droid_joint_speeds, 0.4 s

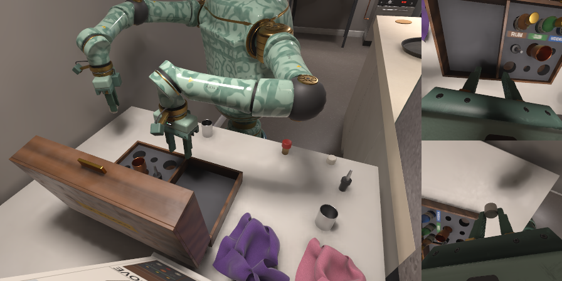R joints 112 -2 -108 57 -100 99 -134, 567 16 156, 1 -1 -100, -36 -93 1, 27. L joints 94 67 -83 113 126 -114 114, 446 333 136, 2 1 -100, 50 -87 1, 46. Torso joints 303. Base. Camera 577 824 584, -32 -70 -64, -89 46 -5

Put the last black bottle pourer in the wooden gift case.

[0.00, 0.00, 0.00, 0.00, 0.00, 0.00, 0.00, 0.80, -0.06, 0.58, 0.05, 0.42, 0.01, 0.06, -0.19, 0.58, 0.000, 0.000, 0.000, 0.000]
